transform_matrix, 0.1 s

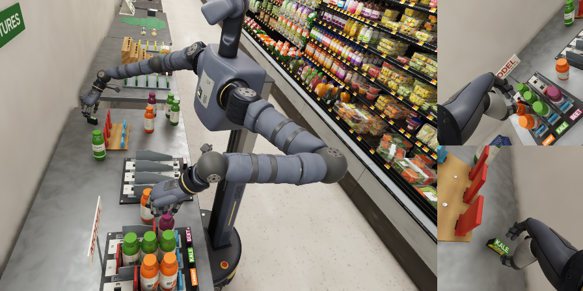R 555 -532 65, 16 -14 -98, 64 77 0, 42, tips 15 18 124, 24 75 126, 7 75 126, -10 41 66, -22 39 59. L 368 434 318, -1 0 -100, -91 41 1, 18, tips 15 -30 124, 24 -64 125, 6 -63 125, -10 -41 66, -21 -39 59. Base. Camera 502 910 921, -38 -71 -59, -92 36 16
right matrix: -0.752 0.640 0.156 0.555 0.626 0.768 -0.135 -0.532 -0.206 -0.004 -0.978 0.065; gripper: 0.042; thumb: 0.015 0.018 0.124; index: 0.024 0.075 0.126; middle: 0.007 0.075 0.126; ring: -0.010 0.041 0.066; little: -0.022 0.039 0.059
left matrix: -0.414 -0.910 -0.013 0.368 -0.910 0.414 0.003 0.434 0.003 0.013 -1.000 0.318; gripper: 0.018; thumb: 0.015 -0.030 0.124; index: 0.024 -0.064 0.125; middle: 0.006 -0.063 0.125; ring: -0.010 -0.041 0.066; little: -0.021 -0.039 0.059
base: 0.000 0.000 0.000

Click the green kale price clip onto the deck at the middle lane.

right matrix: -0.752 0.640 0.156 0.556 0.626 0.768 -0.135 -0.532 -0.206 -0.003 -0.978 0.045; gripper: 0.032; thumb: 0.015 0.023 0.124; index: 0.024 0.069 0.126; middle: 0.007 0.069 0.126; little: -0.021 0.039 0.059
left matrix: -0.413 -0.910 -0.013 0.367 -0.911 0.413 0.003 0.434 0.003 0.013 -1.000 0.318; little: -0.021 -0.040 0.059
